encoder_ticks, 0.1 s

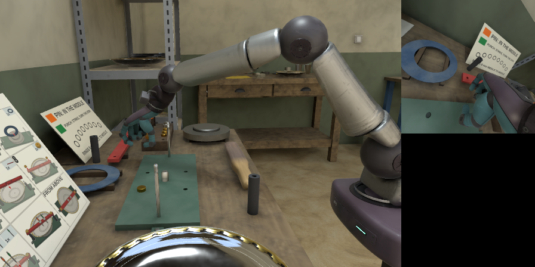R joints 0 41 -32 70 29 39 -12, 690 -204 864, -1 1 -100, 92 -40 -1, 22, tips 16 21 107, 17 73 108, 7 43 74, -10 40 65, -21 39 59. Torso joints 485. Base. Camera 538 633 1147, -4 -96 -28, -100 5 -1
2048,2515,1682,2842,2377,2490,1911,22,16,21,107,17,73,108,7,43,74,-10,40,65,-21,39,59,485,0,0,2048

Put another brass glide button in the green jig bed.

2110,2567,1630,2769,2374,2520,1996,22,16,21,107,17,73,108,7,43,74,-10,40,66,-21,39,60,485,0,0,2048
